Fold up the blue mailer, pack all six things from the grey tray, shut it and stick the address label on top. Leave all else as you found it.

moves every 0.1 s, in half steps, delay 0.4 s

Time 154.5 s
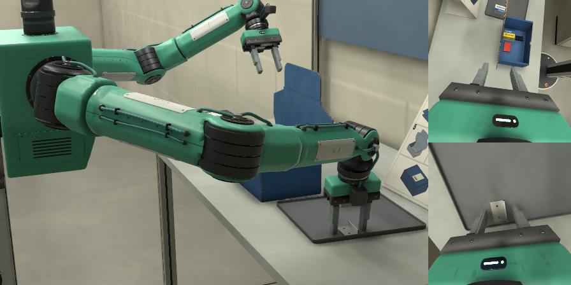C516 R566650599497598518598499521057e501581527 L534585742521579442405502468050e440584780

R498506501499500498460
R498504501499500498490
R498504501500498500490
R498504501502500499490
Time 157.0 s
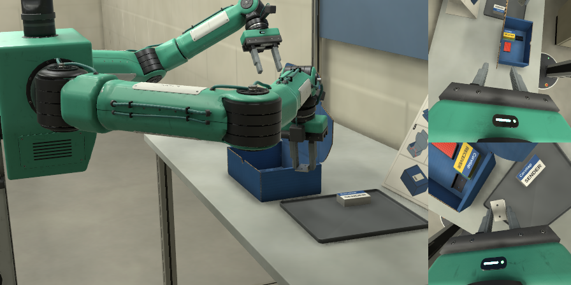C516 R546625639508598516589500454031e510572542 L534585742521579442405502468050e440584780

R452498593501538502500
R452496592502536499500
R452498592502536499500e508496604
R455506585502538499500
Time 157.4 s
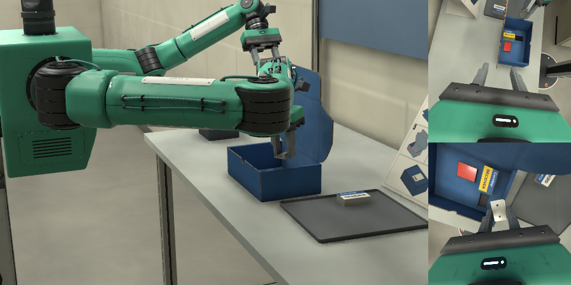C516 R536623659512598513573500432031e516570558 L534585743521579442405502468050e440584780

R462520573501536502500
R475556543501530502500
R490584515502524499500e495546525
R497598499502514499500e495550512
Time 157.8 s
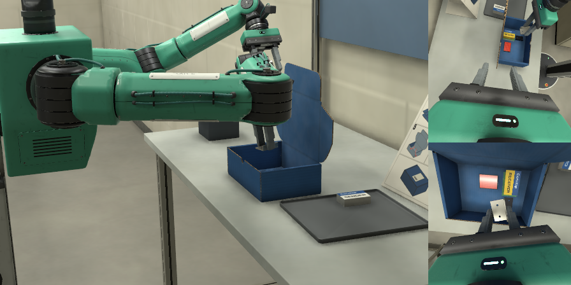C516 R527623679516598509552500415031e519570579 L534584743521579442405502468050e440583780

R498592496e494550506
R499566498
R496540497
R499518498
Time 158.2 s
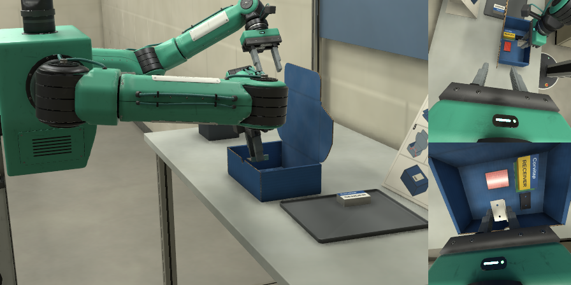C516 R522637688517598506533500406031e518576592 L534585743521579442405502468050e440583780

R498508496500500500514
R499500498500500500511
R498500496
hold
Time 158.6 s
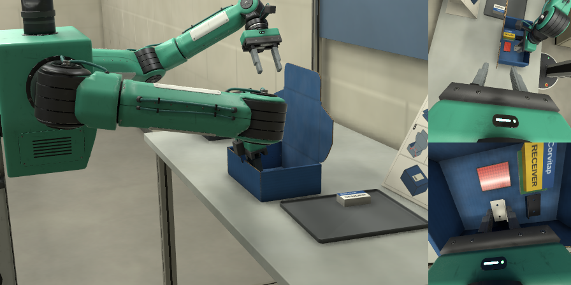C516 R522650687517598506532500405031e517584593 L534585743521579442405502468050e440584780

R499494498
R499462498
R499422498
R498396496e507448496
R499394494500500500504e506444494
